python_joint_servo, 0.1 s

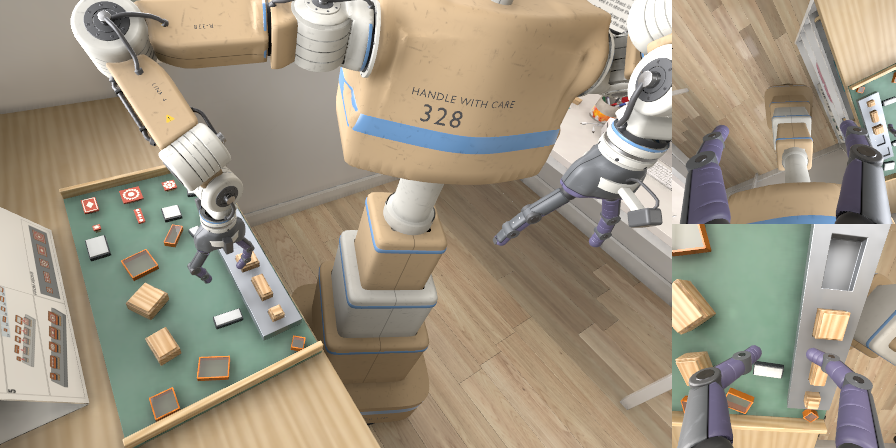R joints 79 85 -112 128 -63 -21 9, 189 -436 78, 0 1 -100, -48 88 1, 52, tips 0 -35 146, 0 34 146. L joints 135 -5 -107 85 -73 46 -89, 345 36 386, 0 0 -100, 0 -100 0, 126, tips 0 75 146, 0 -74 147. Torso joints 622. Base. Camera 670 -359 767, -66 17 -74, 10 98 15
right.servo_j([1.374, 1.490, -1.957, 2.243, -1.098, -0.362, 0.163])
right.gripper.move(0.052)
right.move_thumb(0.000, -0.035, 0.146)
right.move_index(0.000, 0.034, 0.146)
left.servo_j([2.351, -0.083, -1.863, 1.492, -1.272, 0.799, -1.561])
left.gripper.move(0.126)
left.move_thumb(0.000, 0.075, 0.146)
left.move_index(0.000, -0.074, 0.147)
torso.move(0.622)
base.move(0.000, 0.000, 0.000)

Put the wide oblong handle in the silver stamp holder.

right.servo_j([1.393, 1.445, -1.913, 2.028, -1.098, -0.245, -0.011])
left.servo_j([2.351, -0.081, -1.863, 1.493, -1.272, 0.799, -1.560])
